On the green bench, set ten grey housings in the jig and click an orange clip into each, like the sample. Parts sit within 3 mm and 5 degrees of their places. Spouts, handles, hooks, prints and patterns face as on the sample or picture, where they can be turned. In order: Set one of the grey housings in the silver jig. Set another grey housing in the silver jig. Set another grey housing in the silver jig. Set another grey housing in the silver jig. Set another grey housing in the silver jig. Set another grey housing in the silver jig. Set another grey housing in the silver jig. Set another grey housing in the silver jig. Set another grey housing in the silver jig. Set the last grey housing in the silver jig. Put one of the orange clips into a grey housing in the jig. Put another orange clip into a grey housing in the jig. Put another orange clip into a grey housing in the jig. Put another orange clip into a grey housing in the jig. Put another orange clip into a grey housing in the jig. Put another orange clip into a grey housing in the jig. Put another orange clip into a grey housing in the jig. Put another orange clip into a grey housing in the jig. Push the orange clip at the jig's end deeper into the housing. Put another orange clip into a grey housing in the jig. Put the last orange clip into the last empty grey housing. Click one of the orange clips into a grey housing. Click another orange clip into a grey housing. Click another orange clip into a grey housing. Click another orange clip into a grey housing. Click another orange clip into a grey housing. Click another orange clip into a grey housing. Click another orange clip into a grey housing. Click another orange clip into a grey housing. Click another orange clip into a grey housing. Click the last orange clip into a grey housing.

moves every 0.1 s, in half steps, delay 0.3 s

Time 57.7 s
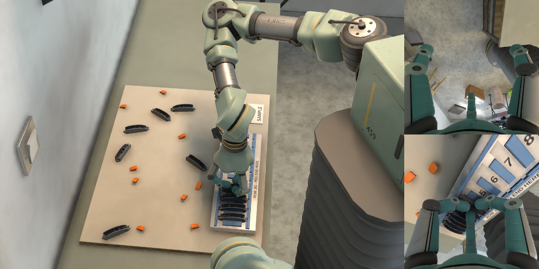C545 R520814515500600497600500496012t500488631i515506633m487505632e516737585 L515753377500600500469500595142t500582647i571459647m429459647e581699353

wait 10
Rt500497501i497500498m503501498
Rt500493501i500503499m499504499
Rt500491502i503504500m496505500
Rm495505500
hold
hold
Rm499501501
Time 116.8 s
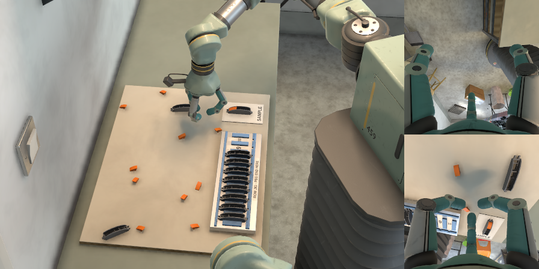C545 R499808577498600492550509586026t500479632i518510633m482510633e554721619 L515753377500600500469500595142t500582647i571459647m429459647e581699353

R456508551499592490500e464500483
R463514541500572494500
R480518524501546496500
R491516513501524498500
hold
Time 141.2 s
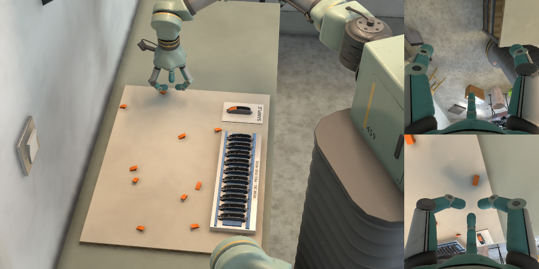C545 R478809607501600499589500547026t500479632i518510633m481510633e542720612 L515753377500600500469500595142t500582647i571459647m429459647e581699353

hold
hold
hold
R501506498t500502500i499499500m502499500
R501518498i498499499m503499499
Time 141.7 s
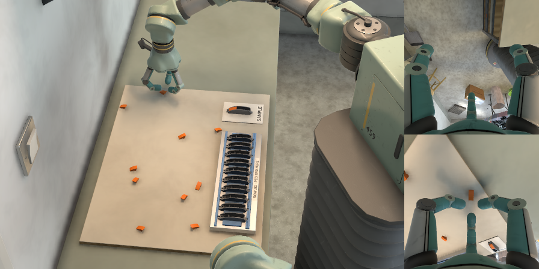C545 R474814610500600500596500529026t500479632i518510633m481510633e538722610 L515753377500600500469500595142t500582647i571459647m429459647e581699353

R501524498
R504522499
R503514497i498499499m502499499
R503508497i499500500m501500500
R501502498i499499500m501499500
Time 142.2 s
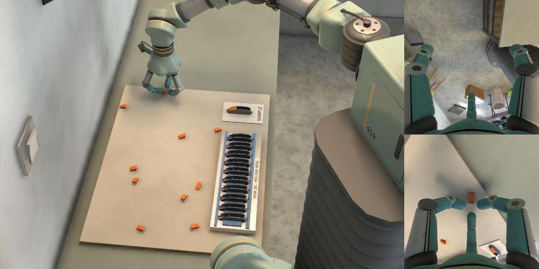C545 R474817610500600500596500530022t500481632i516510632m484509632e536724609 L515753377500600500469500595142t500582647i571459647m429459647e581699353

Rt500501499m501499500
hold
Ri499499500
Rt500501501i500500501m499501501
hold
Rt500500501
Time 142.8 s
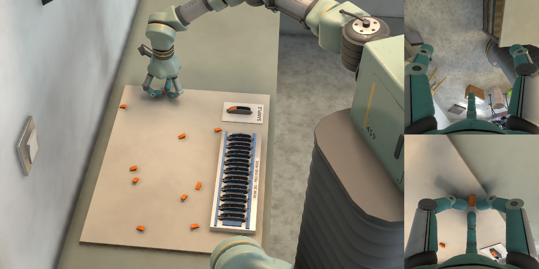C545 R474819610500600500595500530018t500482632i515508632m485508632e536725608 L515753377500600500469500595142t500582647i571459647m429459647e581699353

R504496499
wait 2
R504494499498500501500t500505500i496498500m504497500
hold
Rt500505500i495498500m504497500
R504494499t500500499i499499499m501499499
R504482499t500501499i498498499m501500499
R509464494502498499500t500502499i498497498m502499499
R523446477502490499500i498498499
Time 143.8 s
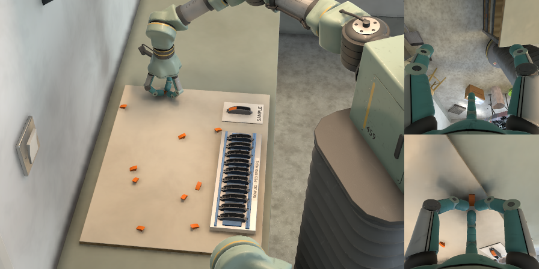C545 R474819610500600499595500530012t500486633i512508633m488506633e536725608 L515753377500600500469500595142t500582647i571459647m429459647e581699353

R544436457506482498500
R574450430508470498500
R595468408512462497500
R610486393512456497500
R614494386514454496500
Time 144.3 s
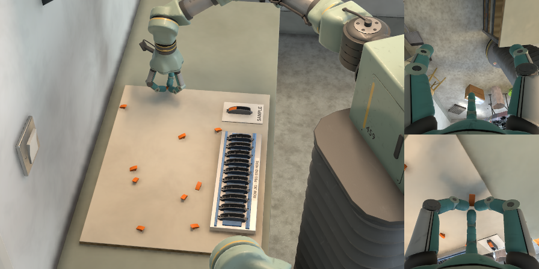C545 R477812607500600501594500534010t500486633i512508633m490505632e541721612 L514753377500600500469500595142t500582647i571459647m429459647e581699353

R616498386513454494500
R616498386512454492500
R616498386512454491500e464500483
R613498389512456491500e445498472
R598502405510462491500e431498459
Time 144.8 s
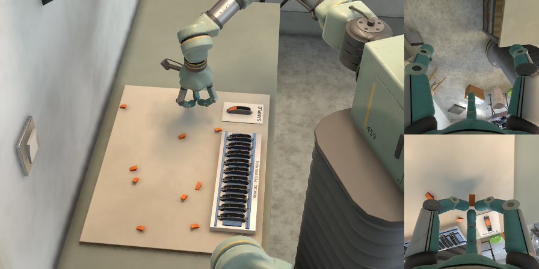C545 R499808585501599511579493561009t500486633i512508633m490505632e551721617 L515752377500600500469500595142t500582647i571459647m429459647e581699353

R579508425506470492500
R551510453505480495500
R529508476
R512504491
hold
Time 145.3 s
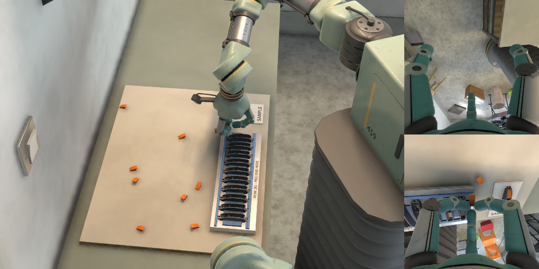C545 R521809563502598520556483581009t500486633i511508633m490505632e541721612 L515753377500600500469500595142t500582647i571459647m429459647e581699353

R502498499
hold
hold
hold
hold
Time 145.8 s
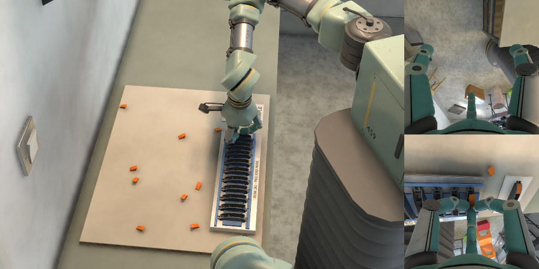C545 R525810560502598521552481583009t500486633i511508633m490505632e537722609 L515753377500600500469500595142t500582647i571459647m429459647e581699353

R501498502
hold
hold
R502498499
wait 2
R504500499500502500500
R504502499500504500500
R504504499
R503504497
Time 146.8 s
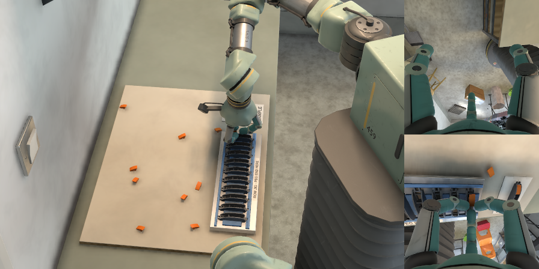C545 R524811560502598521552481583009t500486633i511508633m490505632e537722609 L515753377500600500469500595142t500582647i571459647m429459647e581699353

R503504497498500501500
R501504498494500500500
R502504501482500503500
R502504506472500503500
R504502507468500505500
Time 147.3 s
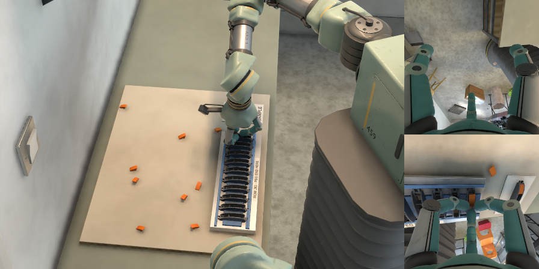C545 R525812560503598520553482583009t500486633i511508633m490505632e537722609 L515753377500600500469500595142t500582647i571459647m429459647e581699353

R504500507472500503500
R503498503
hold
R500498500498500501500
hold
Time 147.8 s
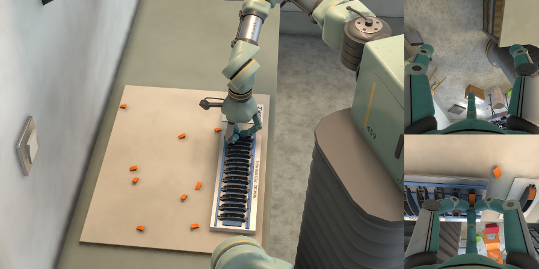C545 R525813560500600501554499584009t500486633i511508633m490505632e548722616 L515752377500600500469500595142t500582647i571459647m429459647e581699353

hold
Rt500501499i499498499
R504496499i500499500
Rt500499500i501500500m499500500
Rt500498500i502501500m498501500
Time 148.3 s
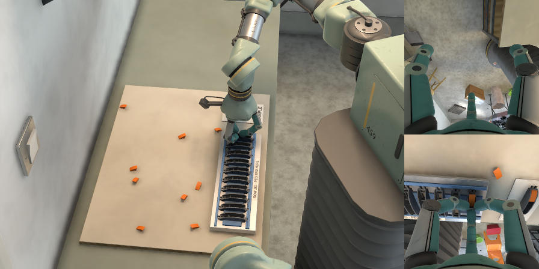C545 R525813560500600500554500584009t500486633i511508633m490505632e551722617 L515753377500600500469500595142t500582647i571459647m429459647e581699353

R500490500t500496500i503502500m496502500
R496484501t500496500i503502500m496503501
R478474504500494500500m496503501
R455472508500486500500t500499500
R421476515500476500500i501500500
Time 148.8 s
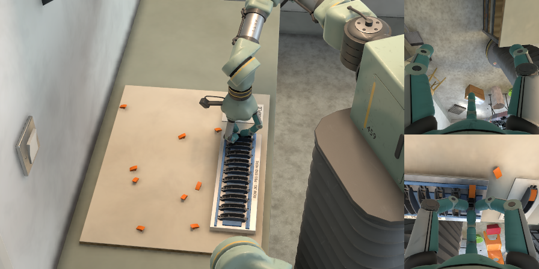C545 R525812560500600500554500584014t500484633i514509633m488506632e551722617 L515753377500600500469500595142t500582647i571459647m429459647e581699353

R398484520500468500500i500499499
R380494524500462500500
R378500525501462502500
R392512521501466502500e436492462
R415522517501472502500
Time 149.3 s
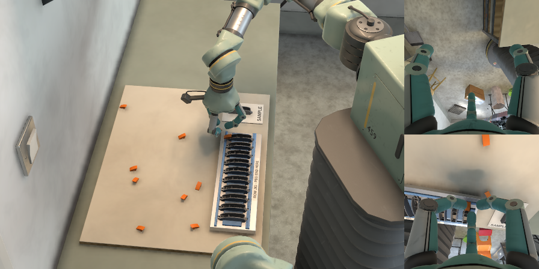C545 R510808563501600500541500591019t500482633i515509633m485509633e548721616 L515753377500600500469500595142t500582647i571459647m429459647e581699353

R449526510501482502500
R477524506
R494514502
hold
hold
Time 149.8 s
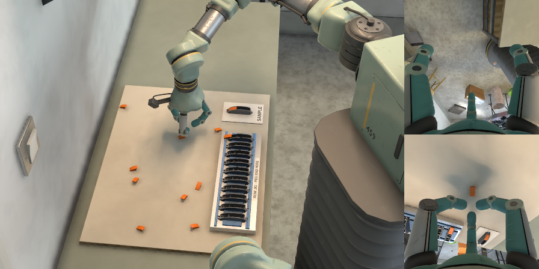C545 R490812567500600500520500598019t500482633i515509632m485509633e537720609 L514753377500600500469500595142t500582647i571459647m429459647e581699353

hold
R502508499
R501518498
R502524499
R503522497
R502516499
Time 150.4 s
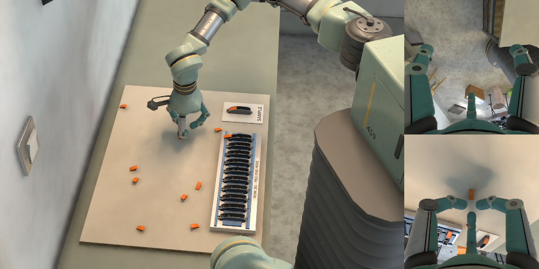C545 R490814567500600500520500598019t500482633i515509632m485509633e536720609 L515753377500600500469500595142t500582647i571459647m429459647e581699353

R502510499
hold
hold
hold
hold
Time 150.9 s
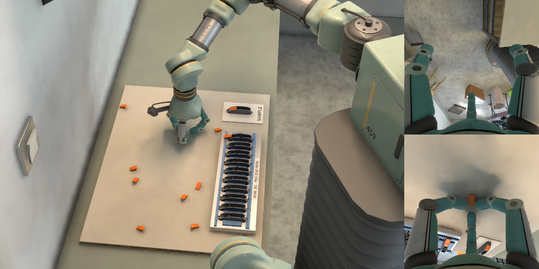C545 R490819567500600500520500598019t500482633i515509632m485509633e534722607 L515753377500600500469500595142t500582647i571459647m429459647e581699353

hold
Rt500505500i496498500m504497500
R504498499
Rt500505500i496498500m504498500
R504494499t500500499i499499499m501500499
R504480499502502499500t500501499i499498499m501500499
R508464498t500502499i498498499m502499499
R524446489504508501500
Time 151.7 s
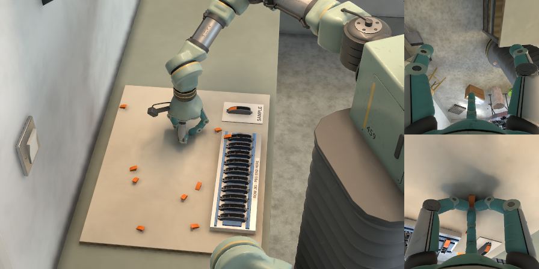C545 R490819567500600500520500598011t500486633i512508633m488506633e534722607 L515753377500600500469500595142t500582647i571459647m429459647e581699353

R549438481508514500500i498498499
R582450465515522500500
R606470455518530499500
R620488447521534501500
R620498447521534501500
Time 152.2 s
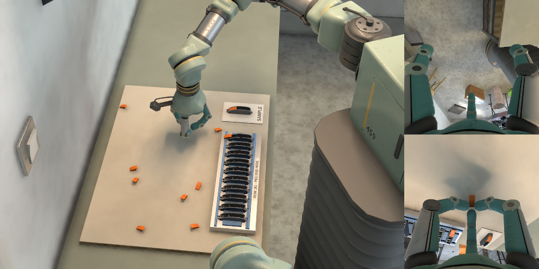C545 R493812566500600502524498597010t500487633i512508633m490506632e537720609 L514753377500600500469500595142t500582647i571459647m429459647e581699353

R608504454519530501500
R586508464515526502500e454512461
R556508477
R530508488504510501500
R512504497502504499500
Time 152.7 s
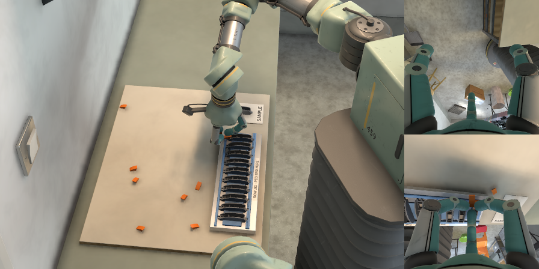C545 R517809556501599516545485588010t500487633i512508633m491505631e534721607 L515753377500600500469500595142t500582647i571459647m429459647e581699353

hold
hold
hold
hold
R501498498500506500500
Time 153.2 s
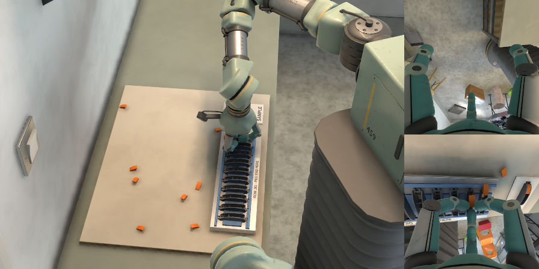C545 R524811553502598521552481583010t500487633i512508633m491505631e530722603 L515753377500600500469500595142t500582647i571459647m429459647e581699353

R503498497500510500500
R503500497500512500500
R503500497500510500500
R501502498
R501502498498502501500
R501504498496500501500
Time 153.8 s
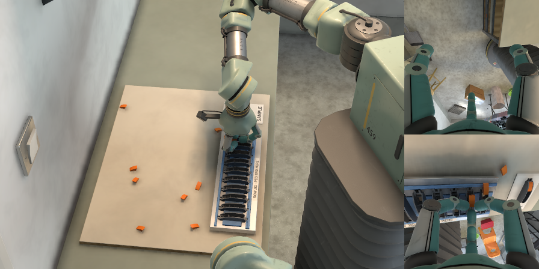C545 R524811552504598521556481580010t500487633i512508633m491505631e529723603 L515753377500600500469500595142t500582647i571459647m429459647e581699353

R502504499492500500500
R502504501484500500500
R504504505474500503500
R504502507470500504500
R504500507472500503500
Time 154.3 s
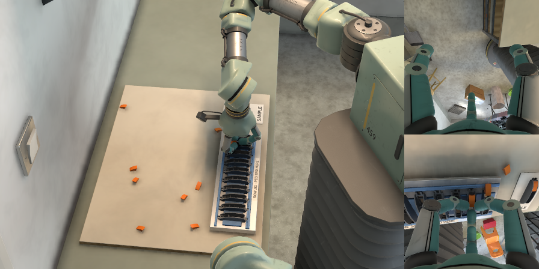C545 R524812552504598518558483580010t500487633i512508633m491505631e530723604 L515753377500600500469500595142t500582647i571459647m429459647e581699353

R503498503482500503500
hold
hold
hold
hold
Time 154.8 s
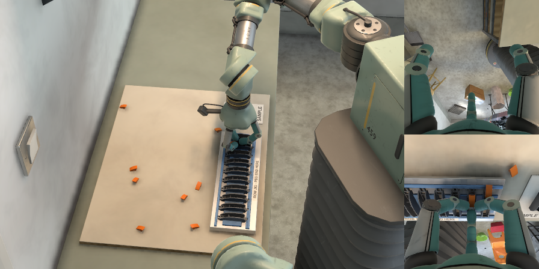C545 R524813552502600500558499581010t500487633i512508633m491505631e542723613 L515752377500600500469500595142t500582647i571459647m429459647e581699353

hold
R502498501
Rt500501499i499498499
Rt500501500i499500500
Rt500498500i501501500m499501500
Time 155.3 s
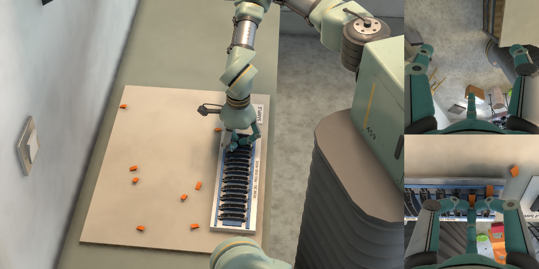C545 R524813552502600499558500581010t500487633i512508633m491505631e543723613 L515753377500600500469500595142t500582647i571459647m429459647e581699353

Rt500497500i503502500m497502500
Rt500495500i504502500m495503500
Rt500497500i503501500
Rm497502501
Rm498501501
hold
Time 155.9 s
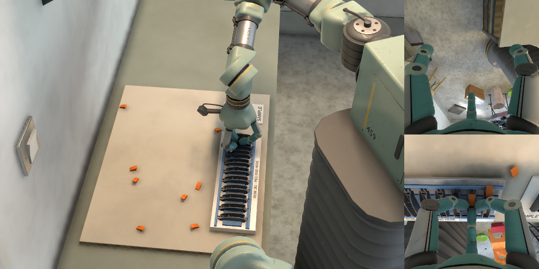C545 R524813552502600499558499581015t500484633i514509633m488507631e543723613 L515753377500600500469500595142t500582647i571459647m429459647e581699353

hold
R502494499
R500488500500502500500
R486478494500512500500
R462472481500532500500
R427472466502558499500
R394480452502584499500
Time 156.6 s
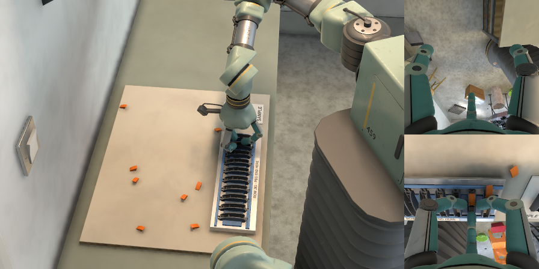C545 R524812552502600499558499581019t500482633i515509633m485509632e543723613 L515753377500600500469500595142t500582647i571459647m429459647e581699353

R368490441502602501500e407500426
R356496436502612501500e404506412
R352496435502614501500e408508407
R352496435502616501500
R354496436501616504500
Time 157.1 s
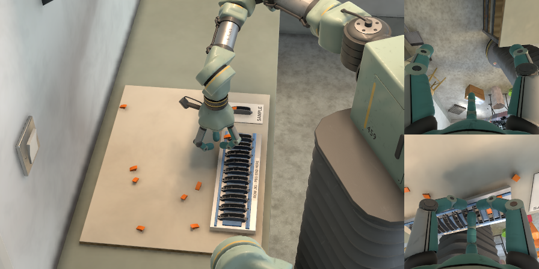C545 R507808545502600500588499548019t500482633i515509633m485509632e532723605 L515753377500600500469500595142t500582647i571459647m429459647e581699353

R354498436501616504500
R366506441501606504500
R387518450501590502500
R420528466501564502500
R455528481501536502500
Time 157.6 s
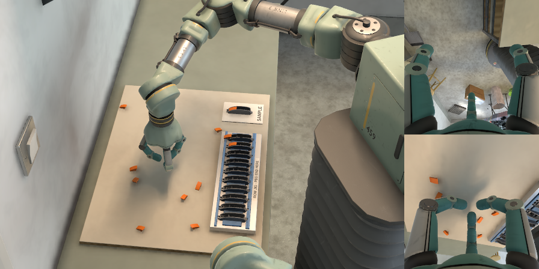C545 R471808530501600500589499455019t500482633i515509633m485509632e511727580 L515753377500600500469500595142t500582647i571459647m429459647e581699353

R482518495501516504500
R498508501
hold
R502498501
hold
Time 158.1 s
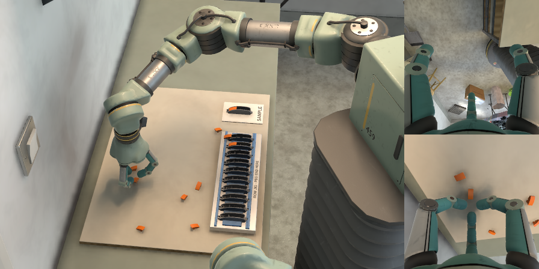C545 R457813524501600500567500426019t500482633i515509633m485509632e507732569 L514753377500600500469500595142t500582647i571459647m429459647e581699353

hold
R502508499500498500500
R500518500
R502524501
R501522502
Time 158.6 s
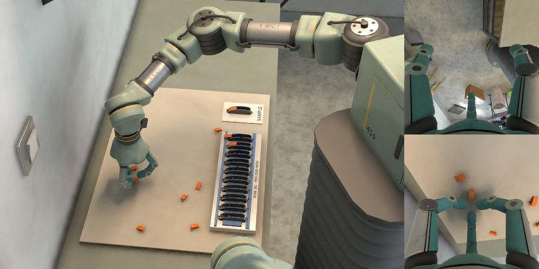C545 R456814524500600500567500425019t500482633i515509633m485509632e507732569 L515753377500600500469500595142t500582647i571459647m429459647e581699353

R502516501
R502510499
hold
hold
hold
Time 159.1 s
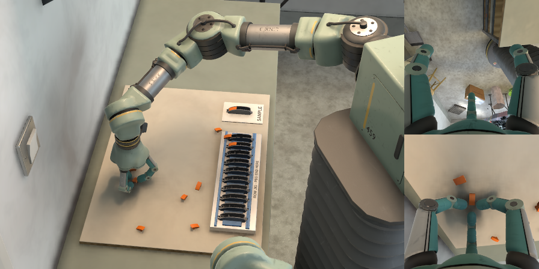C545 R456819524500600500567500426019t500482633i515509633m485509632e507735568 L515753377500600500469500595142t500582647i571459647m429459647e581699353

R502498501t500505499i496497499m503498500
R502498501498500501500t500506499m504498500
Ri496497500
R502494501t500501500i499499500m502499500
R504482501t500500499i498498498m501499499
R509466502502496499500
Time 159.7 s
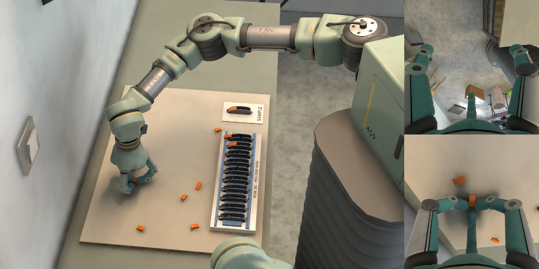C545 R456819524500600500567500426012t500486633i512508633m488507632e507736568 L515753377500600500469500595142t500582647i571459647m429459647e581699353

R527446507502482499500t500502499i497498498m501499499
R550438515504462499500i498498499
R580450526508438498500
R605470534509418495500
R620488538511406493500
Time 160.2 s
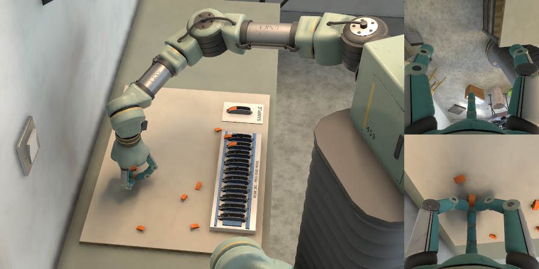C545 R457815524500600500569500428011t500486632i511507632m489506632e507733570 L515753377500600500469500595142t500582647i571459647m429459647e581699353

R625494541511402493500e530472556
R625498541510400491500e527474547
R625498541511400489500e526474543
R626498538511400487500e525478539
R626498538510402485500e523484533
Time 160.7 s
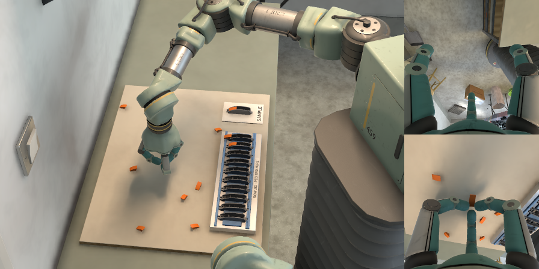C545 R479809531500600507598501479010t500487633i511508633m490506631e513725583 L515753377500600500469500595142t500582647i571459647m429459647e581699353

R626498538510402483500e520484528
R623500539509404481500e516486522
R607504535508416483500
R586508528506434486500
R554508516504458491500
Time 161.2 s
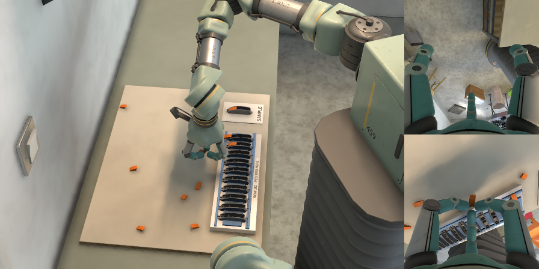C545 R506808540501599515586491551010t500487633i511508633m490506631e519720593 L515752377500600500469500595142t500582647i571459647m429459647e581699353

R529508507503478495500
hold
hold
R502498501
hold
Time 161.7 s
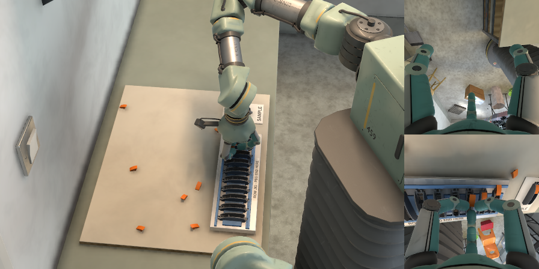C545 R523810545502598520552482583010t500487633i511508633m490506631e521719595 L515753377500600500469500595142t500582647i571459647m429459647e581699353

hold
hold
R502498499494498500500
R504500499490498501500
R504502499490498501500
R504504499
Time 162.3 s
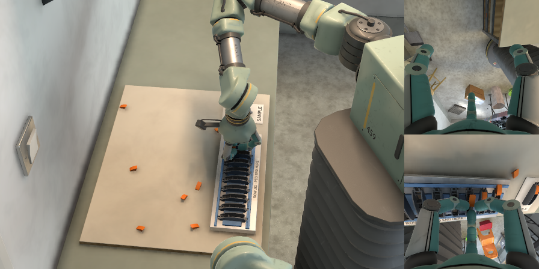C545 R523811545502598521552481584010t500487633i511508633m490506631e521720595 L515753377500600500469500595142t500582647i571459647m429459647e581699353

R501504498494498502500
R501504498492500500500
R502504501482500501500e542518540
R504504505473500501500
R505504509470500504500
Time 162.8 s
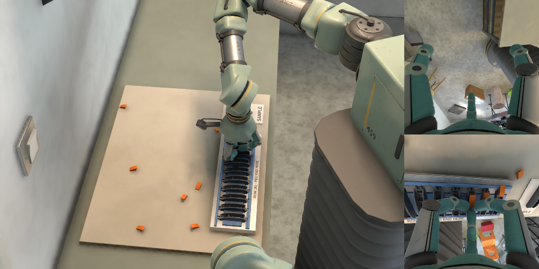C545 R523812545501599515551486585010t500487633i511508633m490506631e524720598 L515752377500600500469500595142t500582647i571459647m429459647e581699353

R502500508472500505500
R503500503482500503500
hold
hold
hold
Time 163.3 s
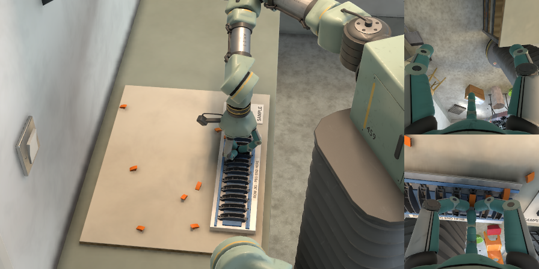C545 R523813545500600498551502586010t500487633i511508633m490506631e536723608 L515752377500600500469500595142t500582647i571459647m429459647e581699353

hold
hold
R502496501
Rt500501499i500498499
Rt500499500i499500500
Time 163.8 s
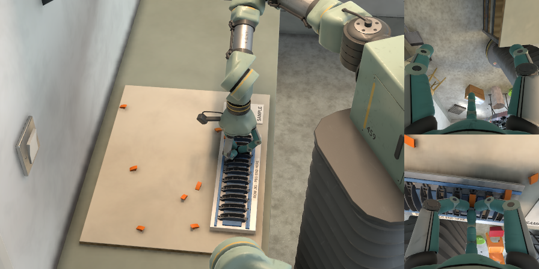C545 R523813545499600494551505586010t500487633i511508633m490506631e538723610 L514753377500600500469500595142t500582647i571459647m429459647e581699353

R502498499t500498500i501501500m499501500
Rt500497500i503502500m497502500
R502494499t500497500m496502500
R500488500i503501500m496502501
R483478498i502500500
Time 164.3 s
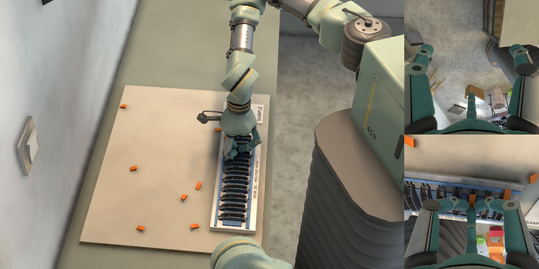C545 R523813545499600494551505586011t500486633i511508633m489506631e538723610 L515753377500600500469500595142t500582647i571459647m429459647e581699353

R455472494502496499500t500499500
R412474489502494501500
R371480481504490501500
R341490479504488501500
R326494477504486501500
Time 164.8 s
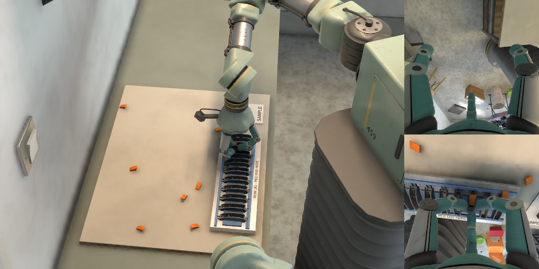C545 R520810545500600495550505586019t500483633i515509633m485508632e538722610 L515752377500600500469500595142t500582647i571459647m429459647e581699353

R323496475504488501500
R326498477504488501500
R339504480504488501500
R365518483502490501500
R404526489502492501500
